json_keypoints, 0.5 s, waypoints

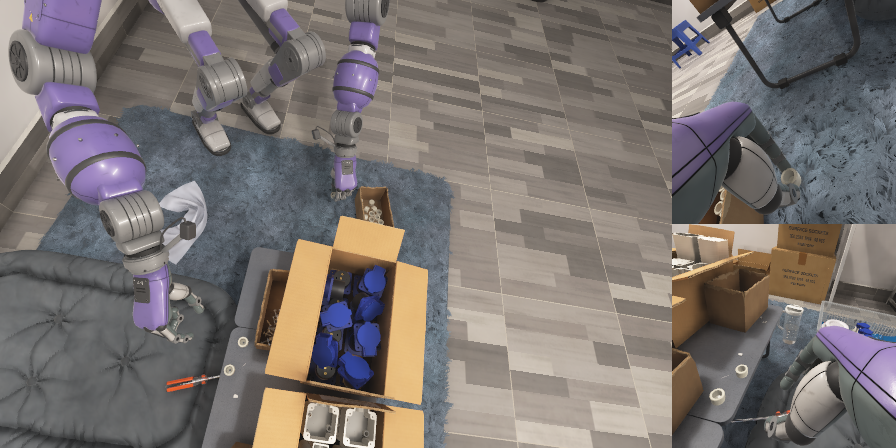R 605 -415 304, 36 26 -90, 65 -76 4, 20, tips 15 23 124, 15 71 126, 6 43 74, -10 40 66. L 450 82 92, -3 -5 -100, -91 42 0, 7, tips 15 -31 124, 16 -61 126, 6 -44 68, -10 -42 61. Camera 795 -353 970, -27 38 -89, 61 78 15
{"right": {"points": [561.9, -446.7, 412.1, 591.8, -400.3, 303.7, 617.8, -430.4, 305.2], "thumb": [14.8, 22.5, 124.2], "index": [14.9, 71.5, 125.8], "middle": [6.5, 43.1, 74.1], "ring": [-10.0, 40.2, 65.8]}, "left": {"points": [452.8, 88.1, 211.4, 437.6, 87.3, 91.6, 461.8, 76.1, 91.6], "thumb": [15.2, -30.6, 124.3], "index": [15.6, -60.7, 126.0], "middle": [6.2, -43.8, 68.5], "ring": [-10.2, -41.6, 61.1]}}

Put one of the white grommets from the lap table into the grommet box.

{"right": {"points": [586.7, -424.3, 405.1, 616.1, -377.7, 296.6, 642.4, -407.7, 298.2], "thumb": [14.9, 22.3, 124.2], "index": [14.8, 71.4, 125.8], "middle": [6.5, 43.2, 74.3], "ring": [-10.0, 40.7, 65.6]}, "left": {"points": [524.7, 117.1, 272.0, 502.7, 145.0, 156.9, 520.8, 137.1, 153.3], "thumb": [15.9, -35.0, 123.5], "index": [16.2, -56.0, 124.8], "middle": [6.1, -43.9, 69.0], "ring": [-10.2, -41.7, 61.1]}}
